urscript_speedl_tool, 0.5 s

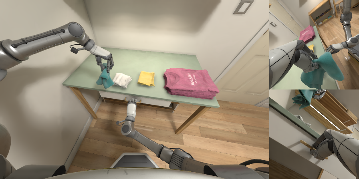R -17 647 431, 16 50 85, 9 -86 49, 0, tips 18 45 133, 23 54 134, 6 52 133, -11 57 130. L -171 366 483, 0 100 0, -100 0 -2, 7, tips 16 -33 135, 26 -55 136, 1 -56 137, -12 -52 132. Base. Head 0 49. Camera 1328, 0 76 66, 100 0 0

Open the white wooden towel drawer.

speedl(in_tool([-0.001, -0.015, -0.024, 0.00, 0.00, 0.00]), a=5) # right
rq_move(255) # right
set_thumb([0.000, 0.002, -0.002]) # right
set_index([0.000, 0.000, 0.000]) # right
set_middle([0.000, 0.000, 0.000]) # right
set_ring([0.000, 0.000, 0.000]) # right
speedl(in_tool([0.000, 0.000, 0.000, 0.00, 0.00, 0.00]), a=5) # left
rq_move(255) # left
set_thumb([0.000, 0.000, 0.000]) # left
set_index([0.000, 0.000, 0.000]) # left
set_middle([0.000, 0.000, 0.000]) # left
set_ring([0.000, 0.000, 0.000]) # left
set_base([0.000, 0.000, 0.000])
set_head([0.00, 0.00])
